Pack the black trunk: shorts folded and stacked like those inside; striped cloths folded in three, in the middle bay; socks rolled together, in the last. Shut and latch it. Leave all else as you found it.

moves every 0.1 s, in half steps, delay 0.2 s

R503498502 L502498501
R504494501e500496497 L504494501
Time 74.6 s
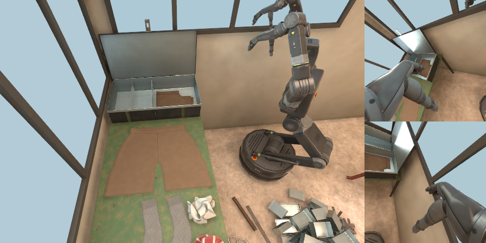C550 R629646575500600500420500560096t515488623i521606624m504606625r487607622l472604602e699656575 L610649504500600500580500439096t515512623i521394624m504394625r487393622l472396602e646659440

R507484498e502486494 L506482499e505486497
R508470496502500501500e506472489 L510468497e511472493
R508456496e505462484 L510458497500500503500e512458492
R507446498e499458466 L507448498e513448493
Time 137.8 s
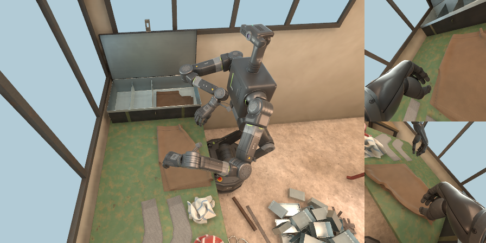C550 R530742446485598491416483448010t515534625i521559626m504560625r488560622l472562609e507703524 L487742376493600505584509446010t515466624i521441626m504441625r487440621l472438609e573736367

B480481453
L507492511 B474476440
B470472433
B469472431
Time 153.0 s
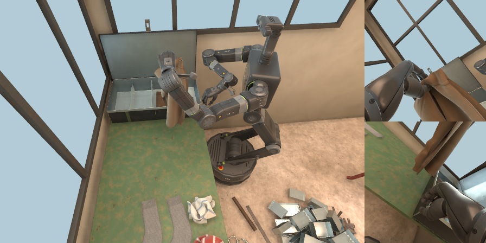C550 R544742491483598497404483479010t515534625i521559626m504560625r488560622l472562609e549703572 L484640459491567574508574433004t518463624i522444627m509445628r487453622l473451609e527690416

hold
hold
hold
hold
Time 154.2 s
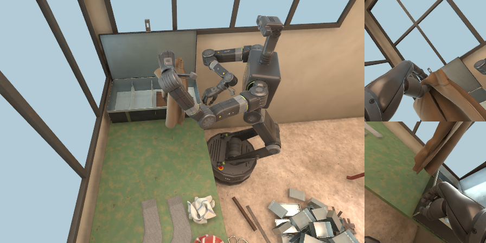C550 R544742491483598497404483479010t515534625i521559626m504560625r488560622l472562609e549703572 L484640459491567574508574433004t518463624i522444627m509445628r487453622l473451609e527690416

hold
hold
hold
hold
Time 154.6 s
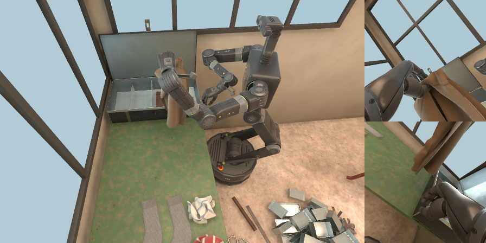C550 R544742491483598497404483479010t515534625i521559626m504560625r488560622l472562609e549703572 L484640459491567574508574433004t518463624i522444627m509445628r487453622l473451609e527690416

hold
hold
hold
hold
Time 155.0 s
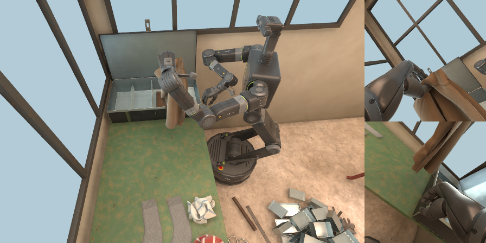C550 R544742491483598497404483479010t515534625i521559626m504560625r488560622l472562609e549703572 L484640459491567574508574433004t518463624i522444627m509445628r487453622l473451609e527690416

hold
hold
hold
hold
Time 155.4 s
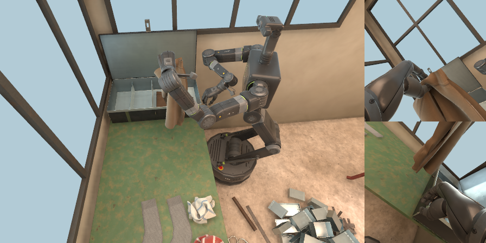C550 R544742491483598497404483479010t515534625i521559626m504560625r488560622l472562609e549703572 L484640459491567574508574433004t518463624i522444627m509445628r487453622l473451609e527690416

hold
hold
hold
hold
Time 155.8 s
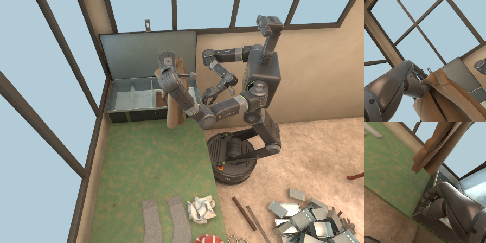C550 R544742491483598497404483479010t515534625i521559626m504560625r488560622l472562609e549703572 L484640459491567574508574433004t518463624i522444627m509445628r487453622l473451609e527690416

hold
hold
hold
hold
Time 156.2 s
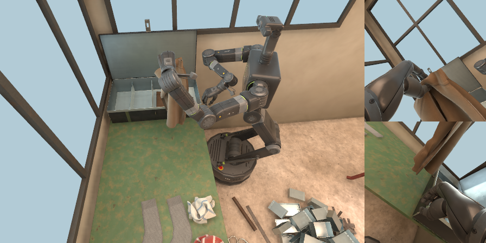C550 R544742491483598497404483479010t515534625i521559626m504560625r488560622l472562609e549703572 L484640459491567574508574433004t518463624i522444627m509445628r487453622l473451609e527690416

hold
hold
hold
hold
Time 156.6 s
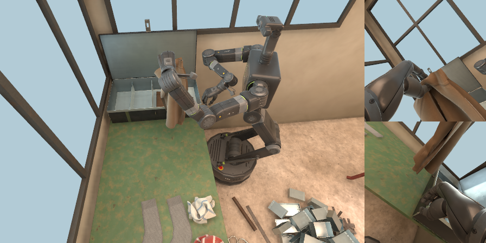C550 R544742491483598497404483479010t515534625i521559626m504560625r488560622l472562609e549703572 L484640459491567574508574433004t518463624i522444627m509445628r487453622l473451609e527690416

hold
hold
hold
hold
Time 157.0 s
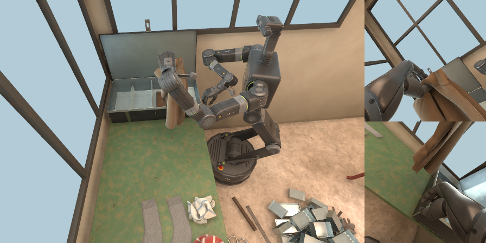C550 R544742491483598497404483479010t515534625i521559626m504560625r488560622l472562609e549703572 L484640459491567574508574433004t518463624i522444627m509445628r487453622l473451609e527690416

hold
hold
hold
hold
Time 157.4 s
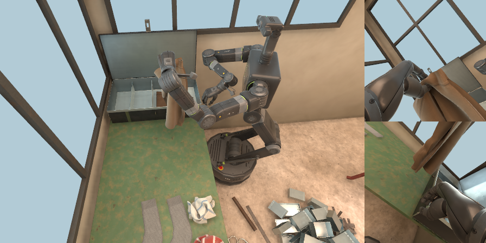C550 R544742491483598497404483479010t515534625i521559626m504560625r488560622l472562609e549703572 L484640459491567574508574433004t518463624i522444627m509445628r487453622l473451609e527690416

hold
hold
hold
hold
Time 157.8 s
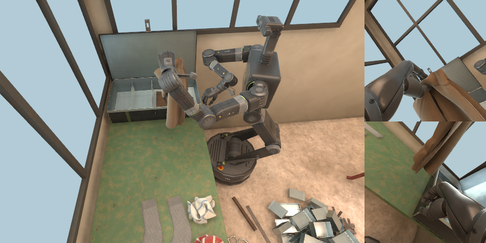C550 R544742491483598497404483479010t515534625i521559626m504560625r488560622l472562609e549703572 L484640459491567574508574433004t518463624i522444627m509445628r487453622l473451609e527690416

hold
hold
hold
hold
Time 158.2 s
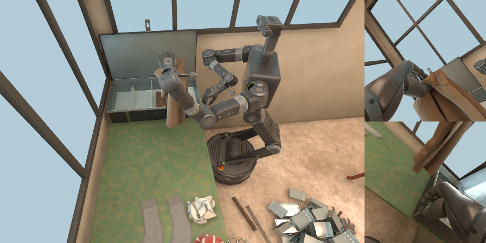C550 R544742491483598497404483479010t515534625i521559626m504560625r488560622l472562609e549703572 L484640459491567574508574433004t518463624i522444627m509445628r487453622l473451609e527690416

hold
B501501502
B505506512
B512513529
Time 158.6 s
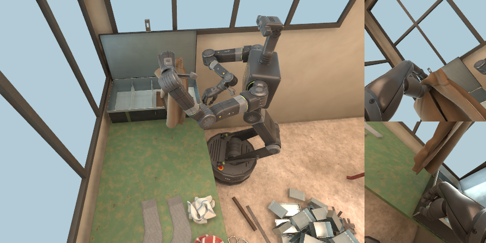C550 R544742491483598497404483479010t515534625i521559626m504560625r488560622l472562609e549703572 L484640459491567574508574433004t518463624i522444627m509445628r487453622l473451609e527690416

B519522546
B525528559
B528532567
B528532568
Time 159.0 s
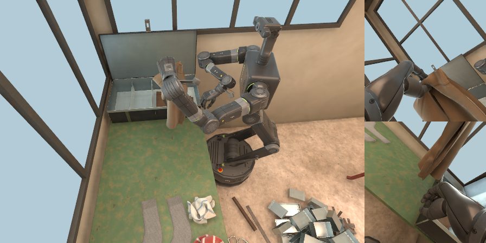C550 R539742480483598495406482470010t515534625i521559626m504560625r488560622l472562609e539703563 L483639443484567572514574434004t517463624i522444627m509445628r487453622l473451609e529690406

B525531563
B521526553
B515518539
B508509520
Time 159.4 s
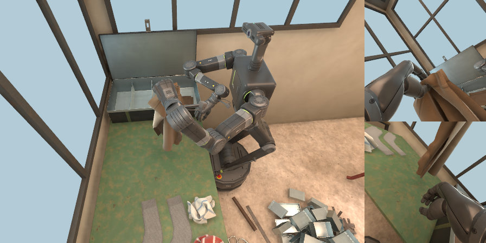C550 R530742453485599492413483453010t515534625i521559626m504560625r488560622l472562609e515703536 L481640406472567569526574439004t517463624i522444627m509444628r487453622l473451609e535690380

hold
hold
hold
hold
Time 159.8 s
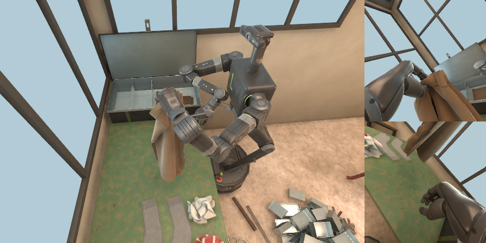C550 R530742446485598491416483449010t515534625i521559626m504560625r488560622l472562609e508703525 L484640397468567567529574440004t516463624i522444627m509444628r487453622l473451609e539690370

hold
hold
hold
hold
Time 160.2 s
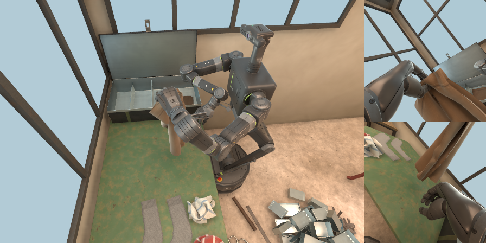C550 R530742446485599491416483449010t515534625i521559626m504560625r488560622l472562609e508703525 L484640397468567567529574440004t516463624i522444627m509444628r487453622l473451609e539690370

hold
hold
hold
hold
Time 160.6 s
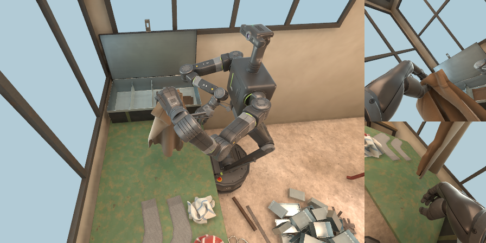C550 R530742447485598491416483449010t515534625i521559626m504560625r488560622l472562609e508703525 L484640397468567567529574440004t516463624i522444627m509444628r487453622l473451609e539690370

hold
L498492509500496500500
L493488515502490501500
L487484523502484501500
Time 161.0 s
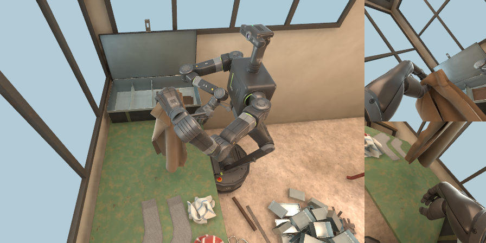C550 R530742446485598491416483449010t515534625i521559626m504560625r488560622l472562609e508703525 L484640397468567567530574440004t516463624i522444627m509444628r487453622l473451609e539690370

L482482526502480501500
L478480528502478501500
L476478530502478501500
L478478528502478504500
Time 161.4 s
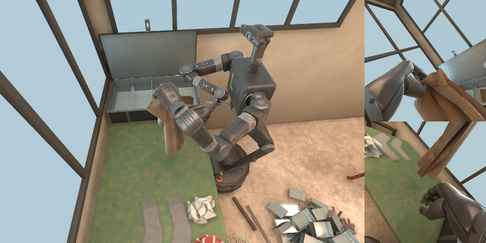C550 R530742446485598491416483449010t515534625i521559626m504560625r488560622l472562609e508703525 L480637401460566563536575444004t516463624i522445627m510444628r487453622l473451609e538690371

L479478529502478504500
L479480529502476501500
L480480528502478501500
L484482523502482501500
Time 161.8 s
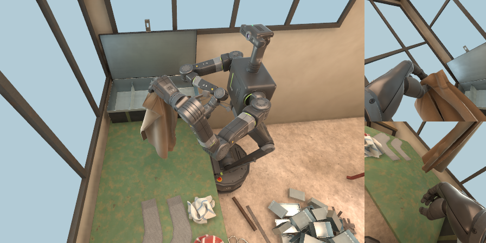C550 R530742446485598491416483449010t515534625i521559626m504560625r488560622l472562609e508703525 L474634406450565557543576451004t515463624i522445627m510444628r487452622l473451609e537690372

L488486518502486501500
hold
L501494506
hold
